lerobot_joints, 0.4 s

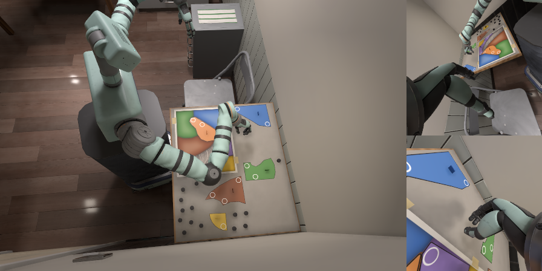R joints 58 51 -53 107 73 -120 111, 531 -237 60, -7 -22 -97, 95 -30 0, 16, tips 13 25 104, 17 54 106, 4 53 105. L joints 48 78 -7 112 150 -107 8, 401 270 283, 0 0 -100, -27 96 0, 81, tips 13 10 103, 18 -89 104, 3 -90 105. Torso joints 252. Base. Camera 161 -578 1137, 16 33 -93, 94 -32 4
{"right_j1.pos": 57.6, "right_j2.pos": 51.3, "right_j3.pos": -52.8, "right_j4.pos": 106.8, "right_j5.pos": 72.5, "right_j6.pos": -120.3, "right_j7.pos": 111.1, "right_grip.pos": 20, "right_thumb_x.pos": 12.8, "right_thumb_y.pos": 25.2, "right_thumb_z.pos": 104.3, "right_index_x.pos": 17.4, "right_index_y.pos": 54.0, "right_index_z.pos": 105.6, "right_middle_x.pos": 3.9, "right_middle_y.pos": 53.1, "right_middle_z.pos": 105.0, "left_j1.pos": 47.7, "left_j2.pos": 78.3, "left_j3.pos": -7.1, "left_j4.pos": 112.3, "left_j5.pos": 149.8, "left_j6.pos": -107.3, "left_j7.pos": 8.2, "left_grip.pos": 100, "left_thumb_x.pos": 12.8, "left_thumb_y.pos": 10.3, "left_thumb_z.pos": 103.3, "left_index_x.pos": 17.8, "left_index_y.pos": -89.0, "left_index_z.pos": 104.3, "left_middle_x.pos": 3.4, "left_middle_y.pos": -89.5, "left_middle_z.pos": 105.2, "t1.pos": 251.8, "forward.pos": 0.0, "left.pos": 0.0, "turn_left.pos": 0.0}

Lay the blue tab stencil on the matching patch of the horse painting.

{"right_j1.pos": 64.5, "right_j2.pos": 39.1, "right_j3.pos": -51.3, "right_j4.pos": 83.6, "right_j5.pos": 62.9, "right_j6.pos": -100.4, "right_j7.pos": 94.3, "right_grip.pos": 20, "right_thumb_x.pos": 13.1, "right_thumb_y.pos": 24.6, "right_thumb_z.pos": 104.8, "right_index_x.pos": 17.4, "right_index_y.pos": 53.8, "right_index_z.pos": 105.5, "right_middle_x.pos": 3.9, "right_middle_y.pos": 52.7, "right_middle_z.pos": 105.0, "left_j1.pos": 47.6, "left_j2.pos": 78.4, "left_j3.pos": -7.0, "left_j4.pos": 112.4, "left_j5.pos": 149.9, "left_j6.pos": -107.3, "left_j7.pos": 8.1, "left_grip.pos": 100, "left_thumb_x.pos": 12.8, "left_thumb_y.pos": 10.3, "left_thumb_z.pos": 103.3, "left_index_x.pos": 17.8, "left_index_y.pos": -89.0, "left_index_z.pos": 104.3, "left_middle_x.pos": 3.4, "left_middle_y.pos": -89.5, "left_middle_z.pos": 105.2, "t1.pos": 251.9, "forward.pos": 0.1, "left.pos": 0.0, "turn_left.pos": 0.0}
